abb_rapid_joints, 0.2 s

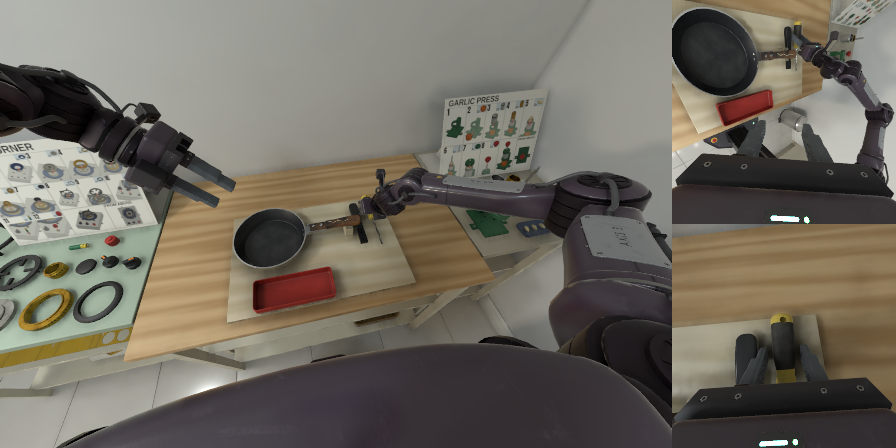R joints 74 50 -100 93 -37 -31 -61, 613 -230 30, 58 1 -82, 1 -100 -1, 46. L joints -32 127 39 109 -35 57 -24, 452 139 340, -12 -66 -75, -13 -73 67, 52. Torso joints 731. Base. Camera 129 -14 633, 59 -11 -80, -19 -98 0
T_ROB_R: MoveAbsJ [74.3,50.1,-99.9,92.5,-37.1,-31.4,-61.0], vmax, fine, tool0;
T_ROB_R: g_MoveTo 45.5;
T_ROB_L: MoveAbsJ [-32.5,126.9,38.7,109.5,-35.2,57.1,-24.2], vmax, fine, tool0;
T_ROB_L: g_MoveTo 51.5;
Set_torso [730.8];
Set_base [0.0,0.0,0.0];

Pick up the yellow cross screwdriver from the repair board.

T_ROB_R: MoveAbsJ [74.3,50.1,-99.9,92.5,-37.2,-31.3,-61.1], vmax, fine, tool0;
T_ROB_R: g_MoveTo 5.5;
Set_base [0.0,0.1,0.0];
